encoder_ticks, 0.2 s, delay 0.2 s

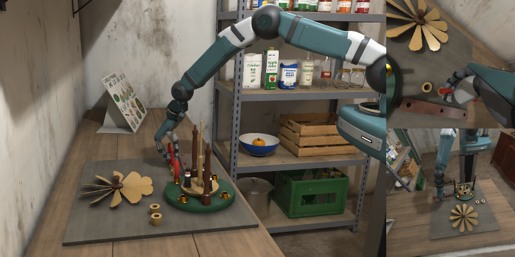R joints 30 64 72 27 -16, 612 -309 70, -35 1 -94, 90 -26 -34, 11, tips 15 34 125, 24 60 125, 7 59 126. Torso joints 712. Camera 608 848 521, -6 -96 -29, -100 5 2
2386,2775,2862,2354,1868,11,15,34,125,24,60,125,7,59,126,712

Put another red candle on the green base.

2386,2775,2862,2354,1868,0,15,38,124,23,59,126,7,57,125,712
